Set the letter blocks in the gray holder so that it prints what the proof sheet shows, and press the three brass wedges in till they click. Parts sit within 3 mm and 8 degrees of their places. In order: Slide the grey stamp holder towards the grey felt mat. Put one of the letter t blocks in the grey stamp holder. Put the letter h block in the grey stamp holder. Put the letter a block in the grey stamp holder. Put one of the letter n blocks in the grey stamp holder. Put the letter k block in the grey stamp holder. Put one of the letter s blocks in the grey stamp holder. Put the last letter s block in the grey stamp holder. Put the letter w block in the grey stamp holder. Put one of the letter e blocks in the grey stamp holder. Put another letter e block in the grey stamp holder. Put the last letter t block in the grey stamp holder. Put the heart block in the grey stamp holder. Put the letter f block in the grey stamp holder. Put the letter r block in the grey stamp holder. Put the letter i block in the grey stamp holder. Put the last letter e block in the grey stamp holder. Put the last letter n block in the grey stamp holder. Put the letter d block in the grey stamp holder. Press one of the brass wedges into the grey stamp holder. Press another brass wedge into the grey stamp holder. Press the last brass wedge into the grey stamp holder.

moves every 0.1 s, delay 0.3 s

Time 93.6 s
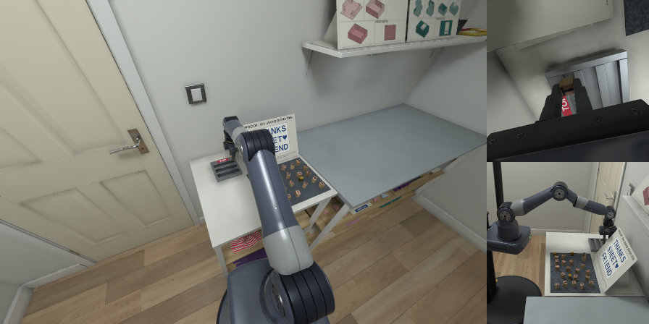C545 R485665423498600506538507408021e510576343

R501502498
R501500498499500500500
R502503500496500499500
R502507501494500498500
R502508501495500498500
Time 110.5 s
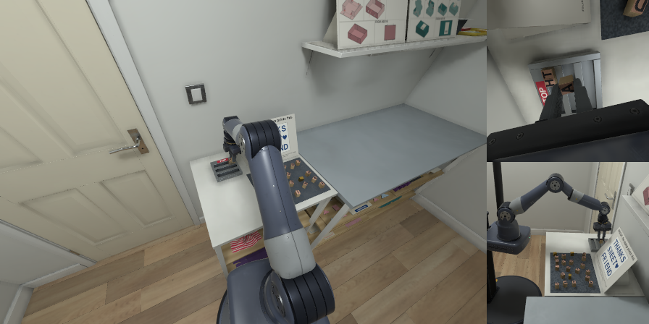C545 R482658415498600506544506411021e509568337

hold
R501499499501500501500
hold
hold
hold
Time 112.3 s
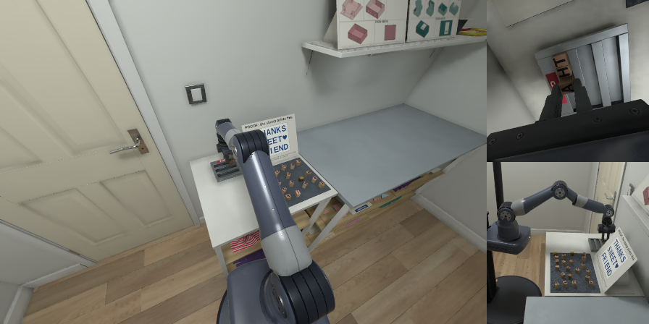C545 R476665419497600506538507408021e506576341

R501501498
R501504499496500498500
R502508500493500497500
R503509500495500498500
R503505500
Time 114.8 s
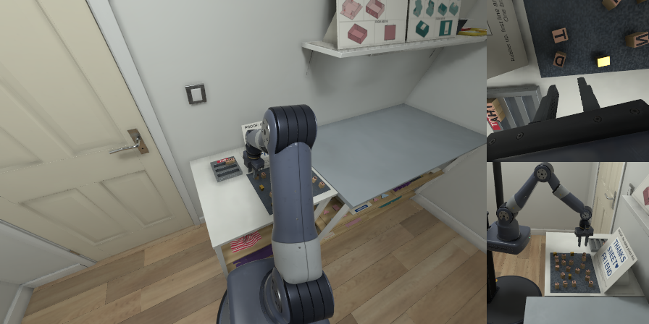C545 R517660383499600501559501419034e526545320

R531506472500501499500
R523508479500502500500
R515506487
hold
R501500499
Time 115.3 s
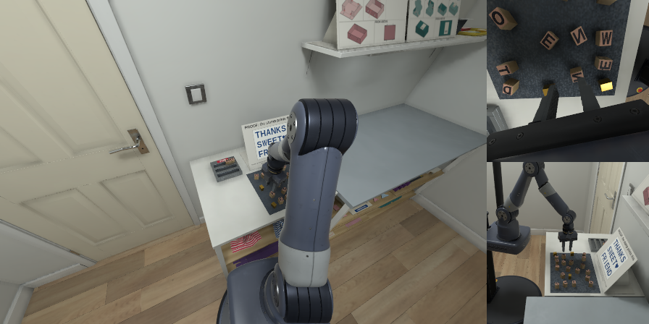C545 R536663366499600501560501420034e535539312

R500500500
hold
hold
hold
R500500500
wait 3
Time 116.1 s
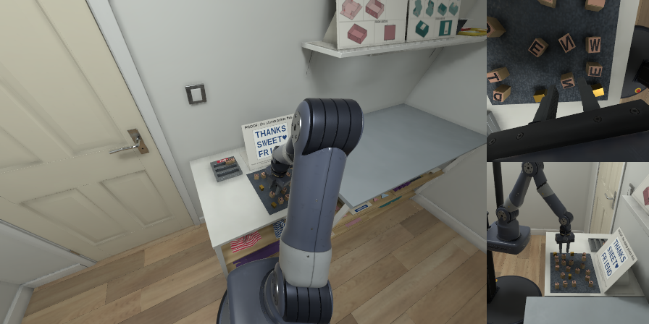C545 R538664365500600500559501420034e536539312

R499506500500499500500
R499513500500498500500
R500515499
R501514499
R500510499
R500506500500500500466
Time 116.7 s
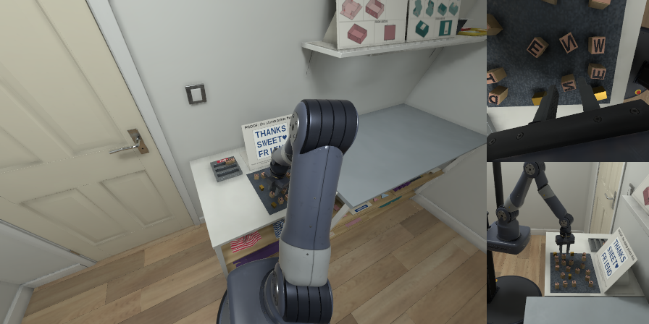C545 R538669365500600500561500421034e536541315

hold
hold
hold
R500497499
R500483499
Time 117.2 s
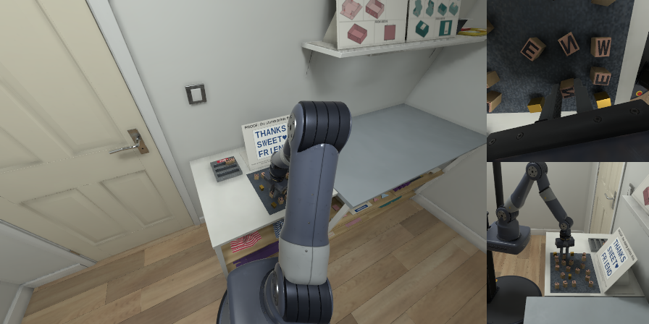C545 R538672365500600500561500421021e536543317

R498468501500497500500
R485464511500483500500
R471470522500467500500
R465483527501458499500
R464494528502455500500
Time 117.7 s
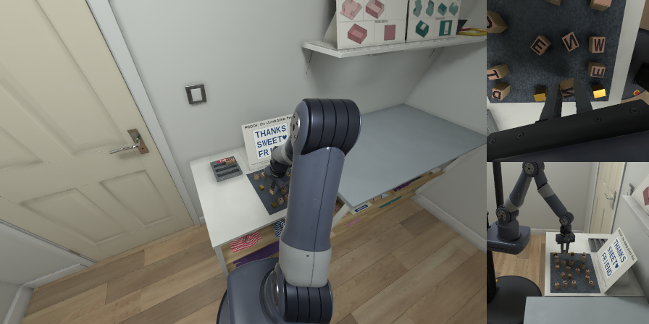C545 R535661368499600501569501428021e534539311

R465499527501454500500
R466500526501453500500
R467500526502452499500
R469500524502453499500
R469500524502453499500
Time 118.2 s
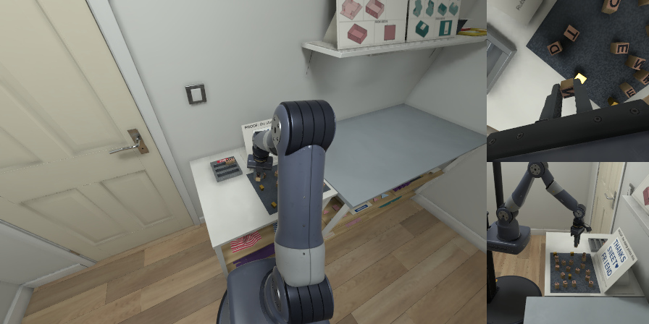C545 R516656383499600501600501505021e526543317

R469500524502453499500
R468499524502453499500
R468499525502454499500
R466500527503453499500
R464501528503454498500
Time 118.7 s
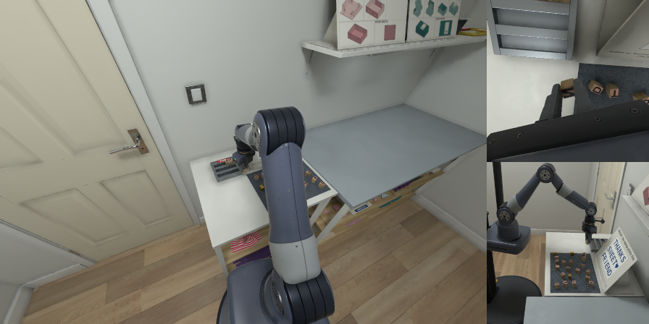C545 R498656397499600504558498581021e517552326

R462502529503456498500
R463503528502461498500
R470506523502471499500
R479507517502482500500
R489504508501491500500
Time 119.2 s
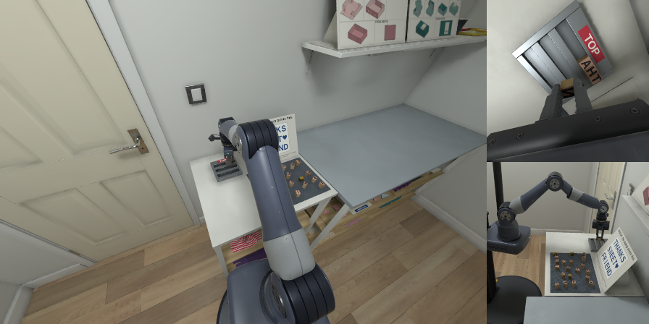C545 R478658412498600505478494597021e507567336

R497501502
hold
hold
hold
hold
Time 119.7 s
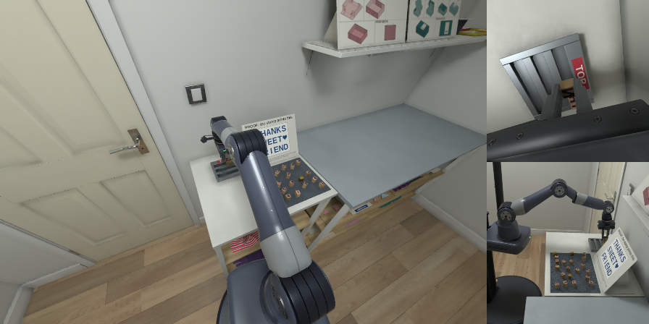C545 R472660417497600506462493592021e503574339

R502499499
R502498499
hold
R501499499
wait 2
R500506500
R500512500
R500513499
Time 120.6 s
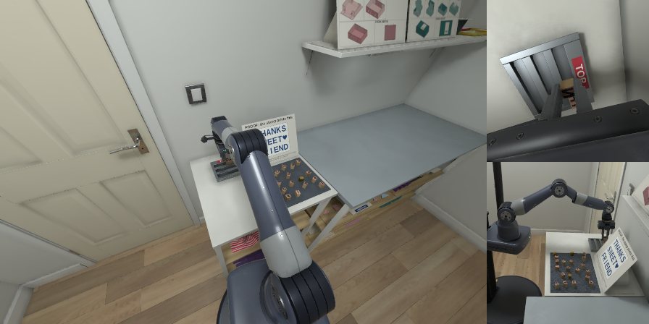C545 R472660417497600506462493592021e504574339

R501510499
R501506499
R501504499
R501502498
R502501498
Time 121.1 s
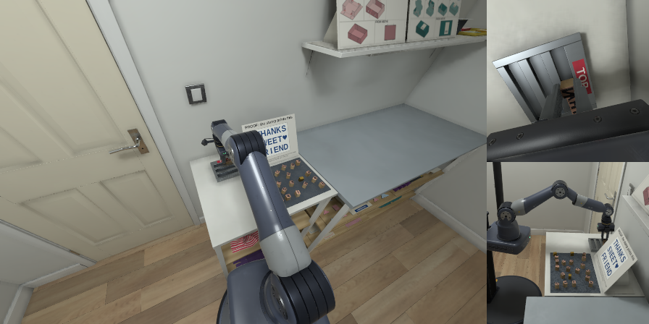C545 R472666417497600506462493592021e503576340

R502503500497500499500
R502506501494500497500
R502508501495500498500
R502504500
hold
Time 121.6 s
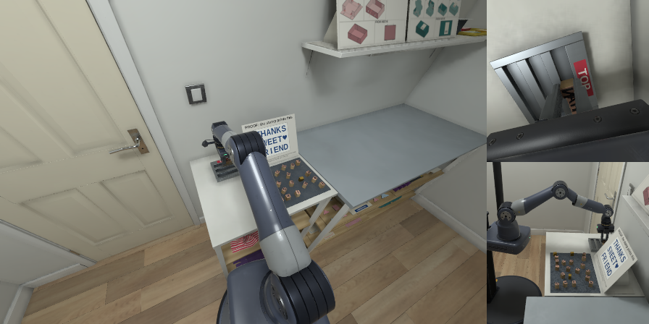C545 R472668417500600502462498592021e502581342

R502499500500500500500
hold
hold
R501499499500500500510
R501499499500500500508
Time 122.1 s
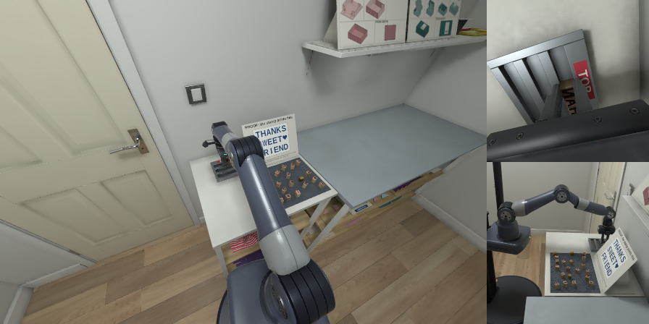C545 R473669418500600500461500592021e502583343

hold
hold
R501497499500500500505
R504483498
R511471494
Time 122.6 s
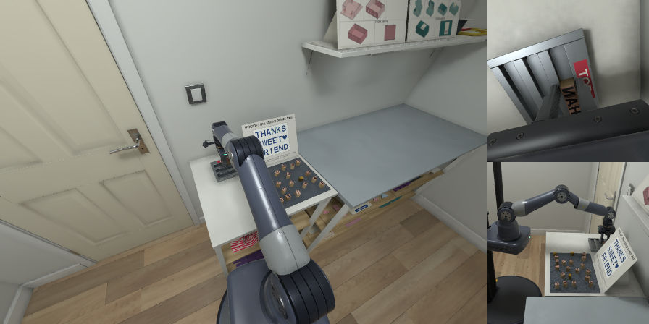C545 R473669418500600500461500592029e502583343

R530474484500501500500
R548486474500503500500
R557494469500503500500
R560499467500503500500
R560502470500503500500
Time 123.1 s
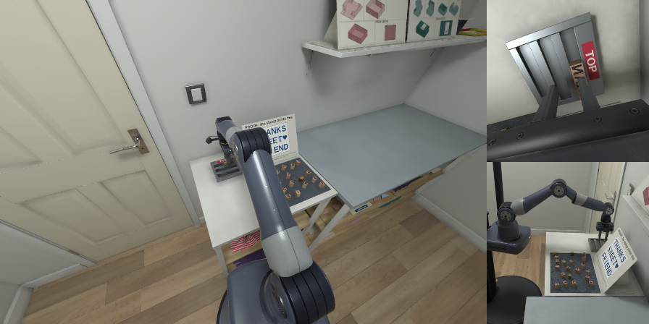C545 R485660411500600500463500593034e509568337

R561502473500503499500
R564502479500505499500
R564501488500506500500
R567501498499506500500
R567500507499506499500
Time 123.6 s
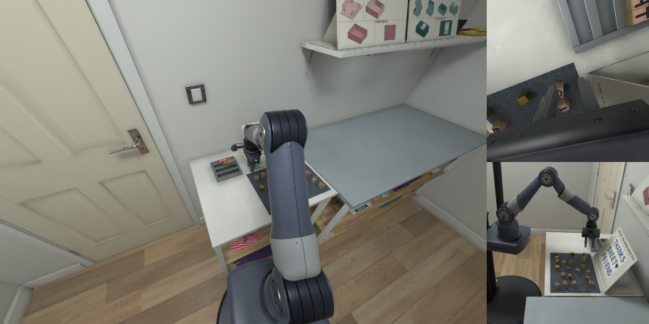C545 R521661396500600501471499596034e526552328

R564500518500505499500
R559499526500504499500
R558499532500504499500
R557499534500503500500
R551501532500503500500
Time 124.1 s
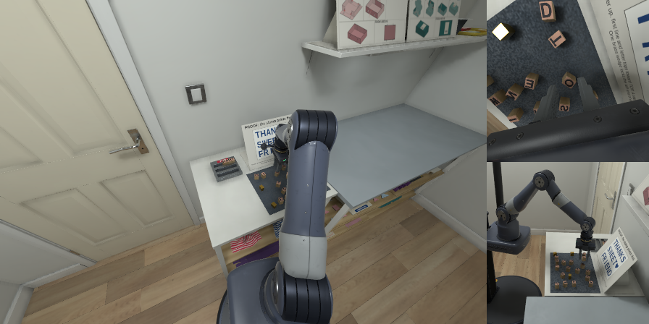C545 R552661402500600500480500598034e542556332

R546503528501503499500
R536506522501502499500
R524507515501502500500
R512505508
hold
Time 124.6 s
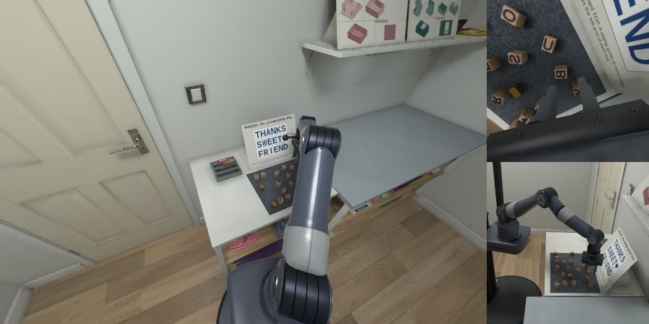C545 R578662419500600500485500599034e556575342

R500499499
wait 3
R499499499
R498499500
hold
hold
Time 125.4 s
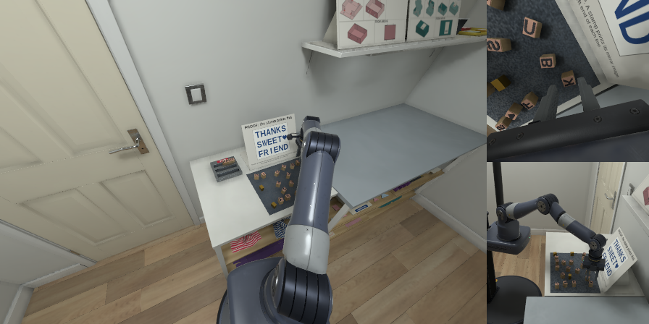C545 R582664421500600500486499599034e558578344

hold
R500506499
R500513499500501500500
R500515500
R500512500
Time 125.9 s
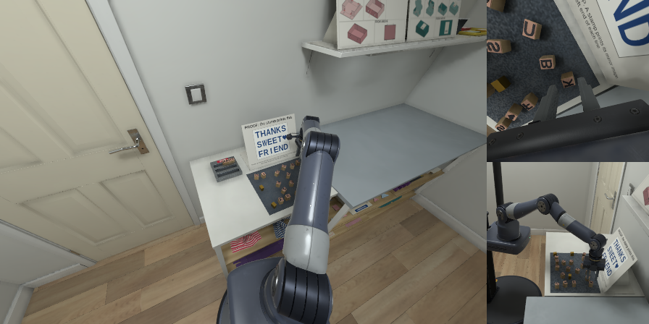C545 R581665421500600501486499599034e558579344

R500509499
R500506499500500500466
hold
hold
R500499499
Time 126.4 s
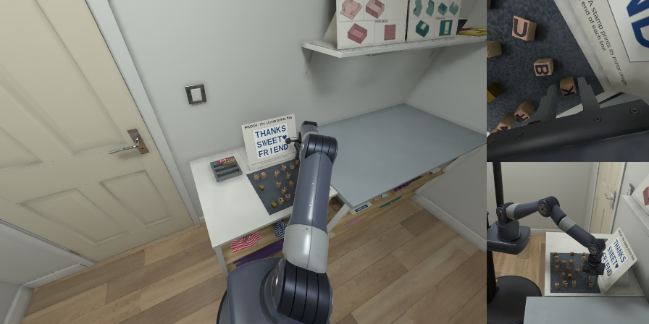C545 R581671421500600500487500599030e558582345

R500497499
R500484499
R497470498
R484465492500499500500
R468468486500498500500
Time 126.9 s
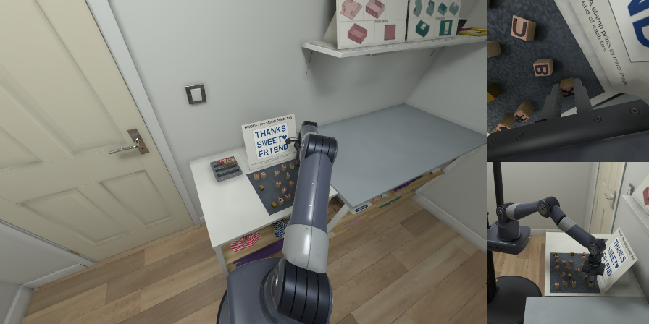C545 R581669421500600500487500599021e558581345

R453480481500497500500
R446494478500496500500
R444500477501496501500
R444500477501497501500
R441500479501497501500
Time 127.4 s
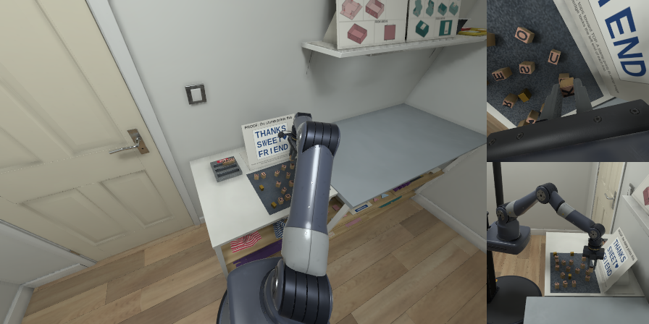C545 R562657414500600501483499598021e547564337

R441500482501496501500
R441500487501496501500
R440500492501496501500
R439499498501495501500
R438499502501495501500
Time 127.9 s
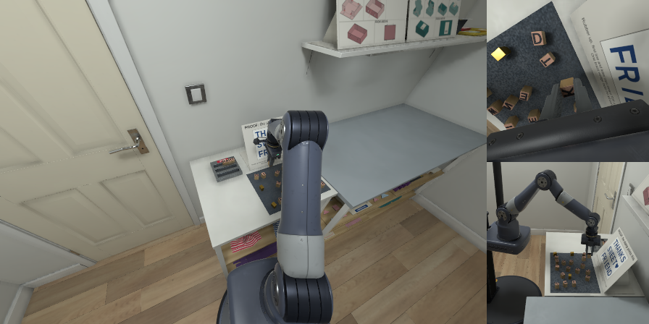C545 R531657404499600503476497597021e532554330

R440499508501496501500
R441499512501496501500
R441499515501496501500
R442499516501497501500
R447501515501497500500
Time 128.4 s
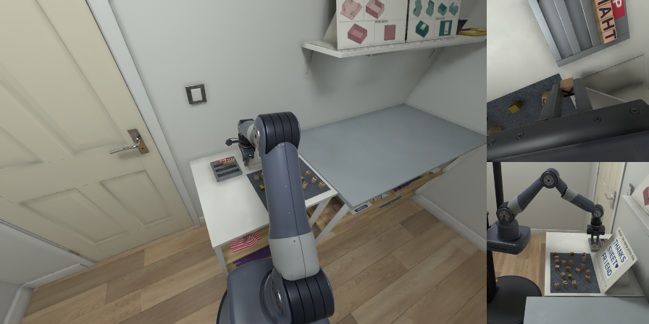C545 R497657407498600505468495595021e517558332

R455503512502497500500
R465505509501497501500
R476506506
R489505503501499501500
R497501501
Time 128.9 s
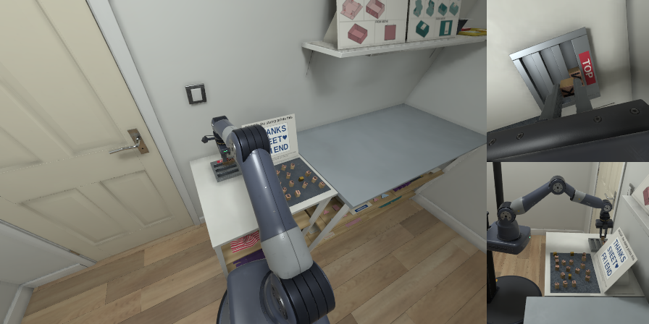C545 R471659415498600506462494592021e503571337

hold
hold
hold
hold
R502499499
hold
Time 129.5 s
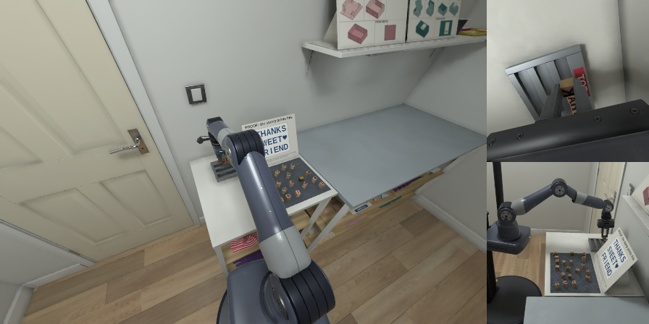C545 R467660416497600507462493592021e501574338

R502499499
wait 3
R501505499
R501511499
R501513500
R501509500500500500500
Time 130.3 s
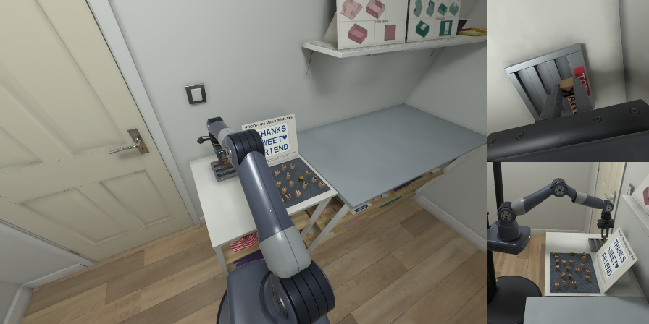C545 R468661416497600507462493592021e502574338

R501506499
R501504499
R501502498
R502501498499500500500
R502503500496500499500
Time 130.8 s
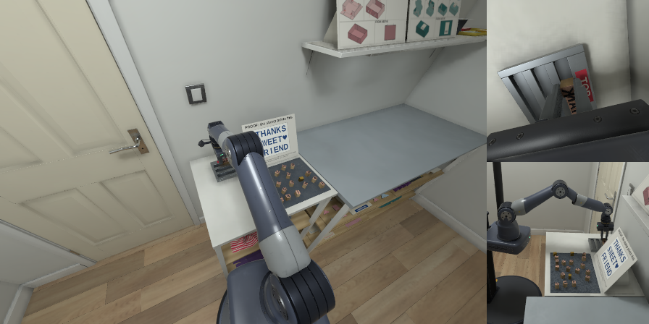C545 R468666416497600507462493592021e501576339

R502506501494500497500
R502507501495500498500
R502504500
R502501500500500500500
hold
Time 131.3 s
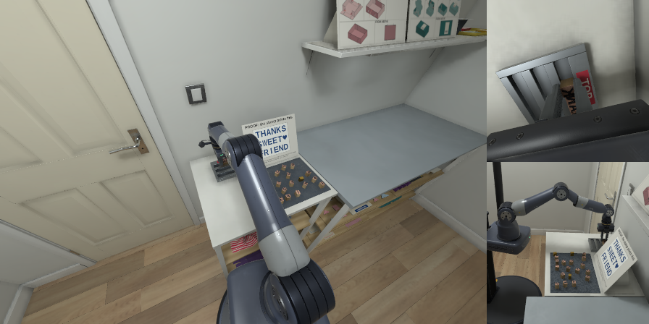C545 R468668416500600501461499592021e500582342

hold
R501500499500500500510
R501500499500500500508
hold
hold
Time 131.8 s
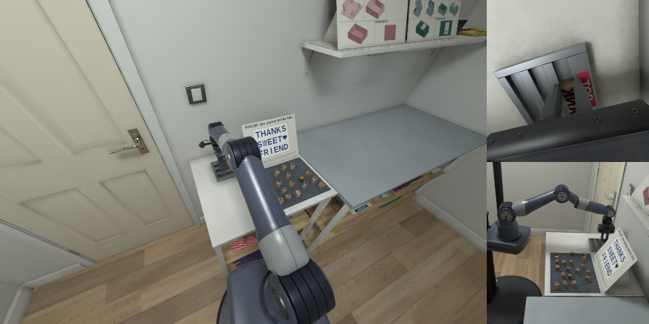C545 R469669416500600500461500592027e500583342

R502490499501500500505
R505477498
R517472493500503500500
R538479484500506500500
R553489478500508500500
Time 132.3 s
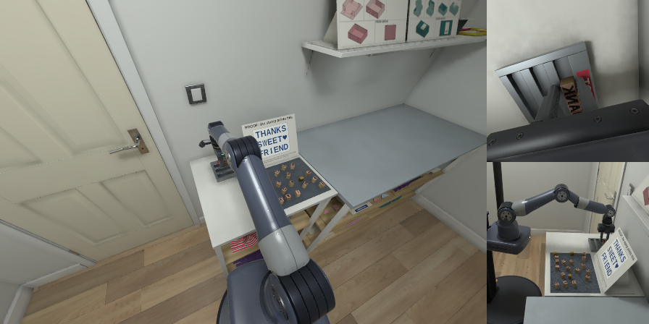C545 R469665416500600500461500592034e501580341

R558497477500508500500
R558502477499509500500
R558502478499510500500
R559501480500511500500
R560501483500512500500
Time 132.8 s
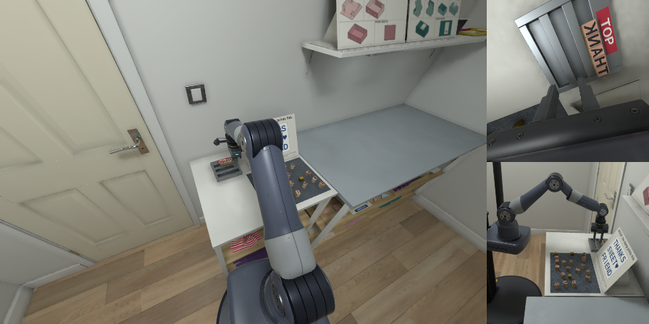C545 R496660405500600500475500597034e515560333

R562501486500513499500
R563500489500513499500
R563499492500513500500
R563499496500514500500
R560500499500513499500
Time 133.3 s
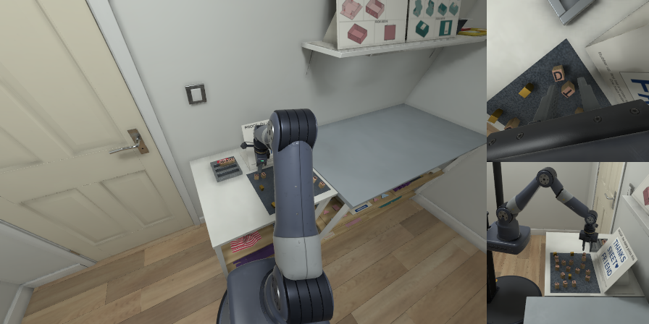C545 R529661397500600500498500600034e531552328

R553502500500511499500
R544504499500509500500
R533507499500507500500
R520506499500505499500
R508503499
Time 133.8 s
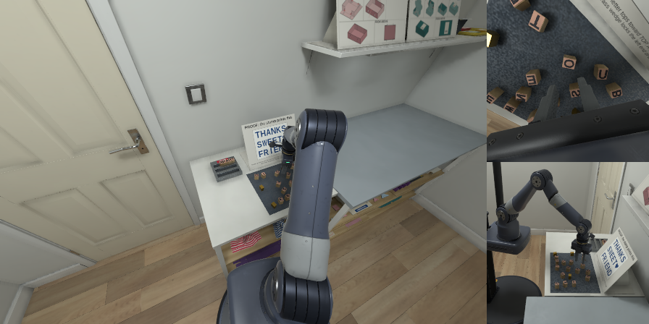C545 R559662396499600500520500598034e546553328

hold
hold
hold
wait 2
R498499499
hold
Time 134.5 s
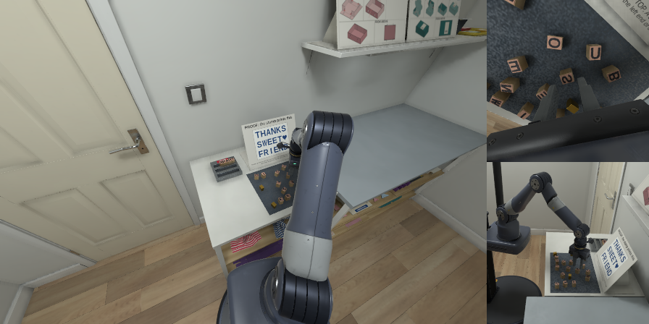C545 R564664396500600500525500597034e548555329

hold
hold
R500506500
R500513500
R500515500
R500513499
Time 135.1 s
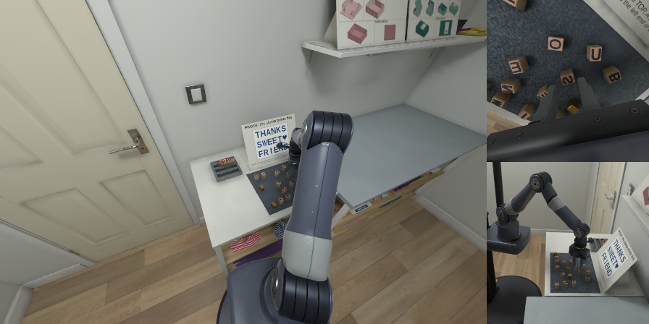C545 R563664396500600500525500597034e548555330

R500509499
R500506499500500500466
hold
R500500499
hold
